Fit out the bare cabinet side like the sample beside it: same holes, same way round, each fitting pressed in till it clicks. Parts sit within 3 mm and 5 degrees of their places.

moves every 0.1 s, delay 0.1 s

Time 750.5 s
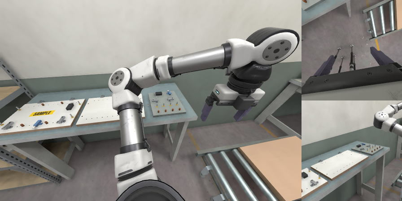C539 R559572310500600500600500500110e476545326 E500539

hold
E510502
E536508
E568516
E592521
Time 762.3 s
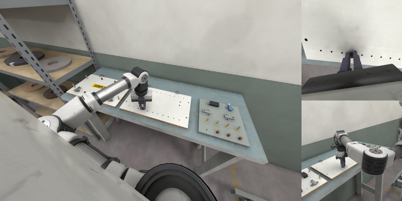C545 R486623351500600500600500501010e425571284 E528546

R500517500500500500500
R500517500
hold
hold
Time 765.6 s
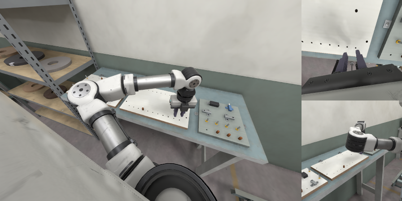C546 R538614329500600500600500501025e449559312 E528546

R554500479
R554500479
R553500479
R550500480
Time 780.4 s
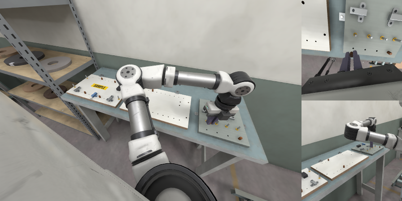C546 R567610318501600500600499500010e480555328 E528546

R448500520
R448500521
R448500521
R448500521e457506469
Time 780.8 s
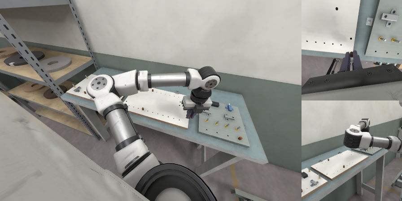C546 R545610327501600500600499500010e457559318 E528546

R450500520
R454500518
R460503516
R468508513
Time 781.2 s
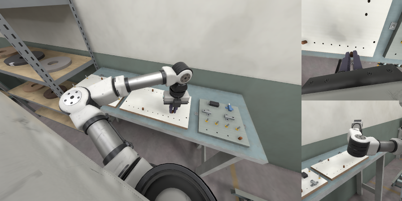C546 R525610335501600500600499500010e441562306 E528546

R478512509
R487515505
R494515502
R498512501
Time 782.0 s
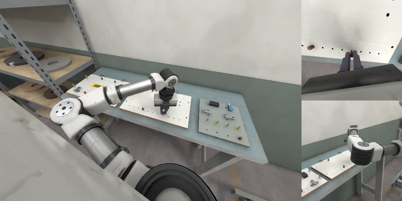C546 R516619338500600500600500500010e435568299 E528546

hold
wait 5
R500502501
R500503501
R500504500
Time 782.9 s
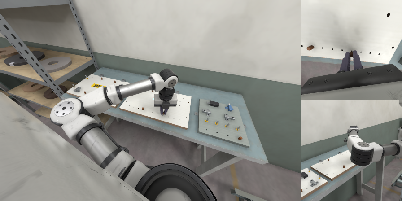C546 R516620339500600500600500500010e435569299 E528546

R500505500
R500506500
R500505500
R499503500
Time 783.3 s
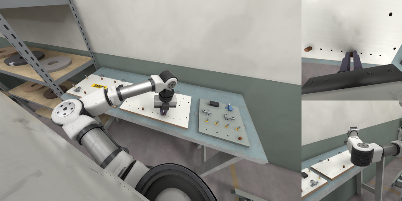C546 R516622339500600500600500500010e434570299 E528546

hold
R500500500
hold
R500501500
R500505500
R500510500
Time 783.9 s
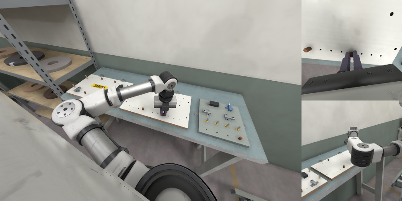C546 R516622339500600500600500500010e434570299 E528546

R500513500
R500516500
R500517500
R500516500
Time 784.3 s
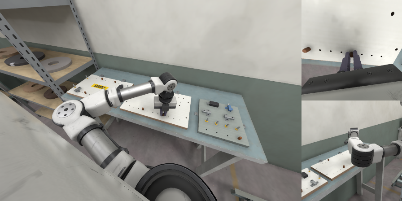C545 R516624339500600501600500500011e434571300 E528546

hold
hold
R500508500
R500504500
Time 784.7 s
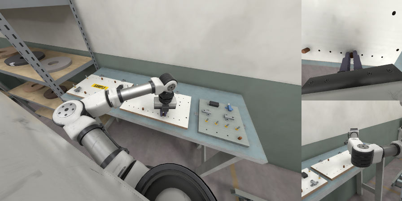C545 R516624339500600501600500500010e434571300 E528546

R500501500
R500499500
R500498500
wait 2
R500498500500500500515
hold
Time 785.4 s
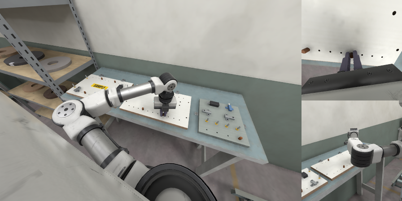C546 R516624338500600500600500500010e434571299 E528546

hold
hold
hold
hold
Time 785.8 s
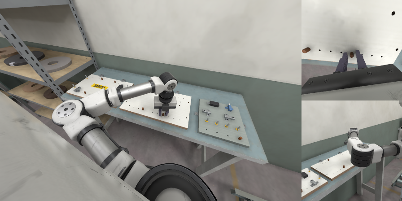C546 R516623339500600500600500500025e434571300 E528546

R500497500
R500491500
R502483499
R507477497
R515479494
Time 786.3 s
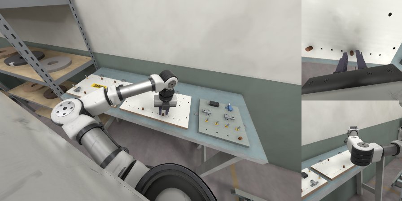C546 R516620338500600500600500500025e435569300 E528546

R525488490
R536496486
R545499483
R550500481
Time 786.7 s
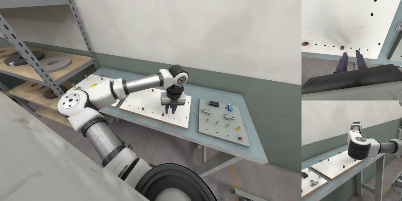C546 R526614334500600500600500500025e441564306 E528546

R552500480
R552500479
R552500479
R552500479
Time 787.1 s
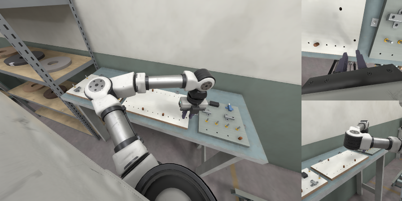C546 R551613325499600500600501500025e463559322 E528546

R552500480
R552500480
R552500480
R552500480
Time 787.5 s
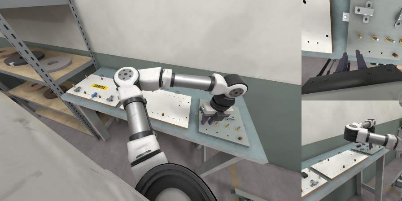C546 R570613317499600500600501500025e480556328 E528546

R552500479
R550500480
R546500482
R538503485
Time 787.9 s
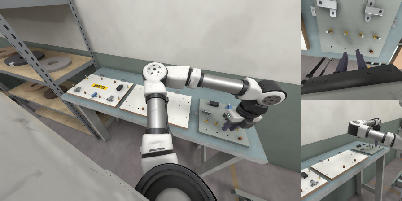C546 R592614308499600500600501500025e504555332 E528546

R530508488
R521513492
R512516496
R506517498
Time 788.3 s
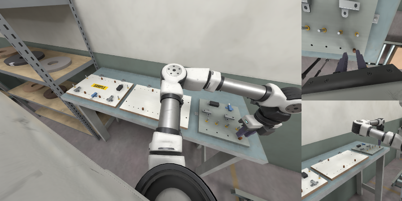C546 R605617303500600500600500500025e519556331 E528546

R502514499
R500509500
R500505500
R500502500
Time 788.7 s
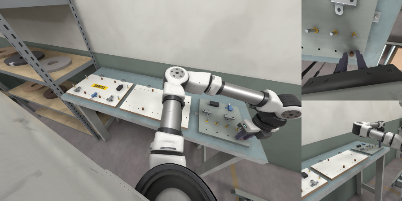C546 R607622302500600500600500500025e521559331 E528546

hold
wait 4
R500500500500499500475
hold
R500500500500500500500
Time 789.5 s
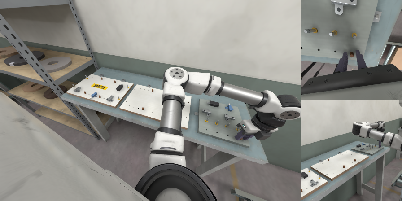C546 R607623302500600500600500500025e521559331 E528546

hold
hold
hold
R500497500
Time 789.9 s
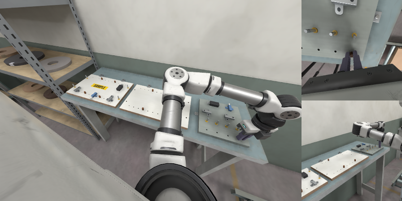C546 R607623302500600500600500500010e521559331 E528546

R500491500
R498481501
R496472504
R491473510
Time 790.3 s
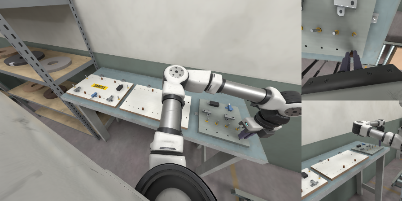C546 R606616303500600500600500500010e519555331 E528546

R484481518
R476490526
R468497534
R463500538
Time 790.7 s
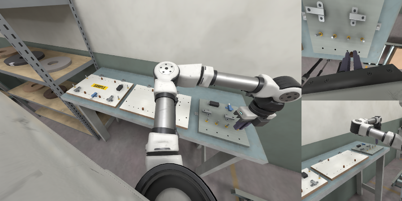C546 R598610311500600500600500500010e512554331 E528546

R462500540
R462500541
R461500541
R461500541
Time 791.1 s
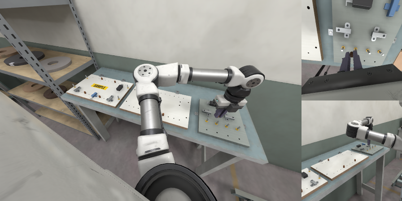C546 R582610329500600500600500500010e494556331 E528546

R461500541
R462500541
R462500541
R461500541
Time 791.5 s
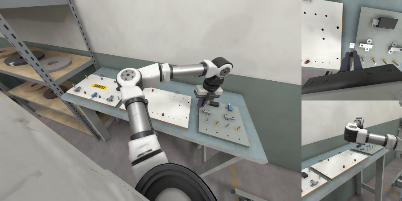C546 R564610348500600500600500500010e476559327 E528546

R461500540
R462500540
R462500541
R463501539
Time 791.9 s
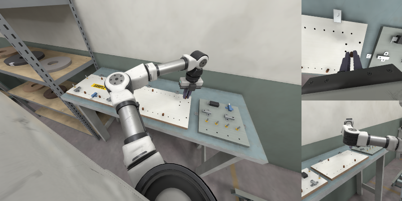C546 R550610364500600500600500500010e469560325 E528546

R465501536
R471503531
R476507525
R483512518
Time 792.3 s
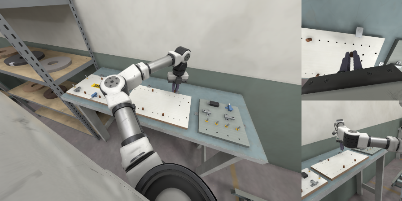C546 R535612379500600499600500500010e464563323 E528546

R490515511
R496515505
R499512502
R500508500
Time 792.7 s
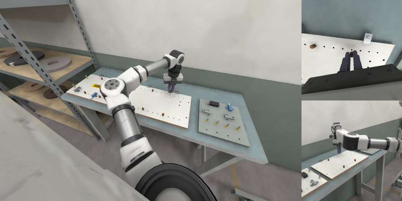C546 R532617382500600500600500500010e464565323 E528546

R500505500
hold
hold
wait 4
R500502500
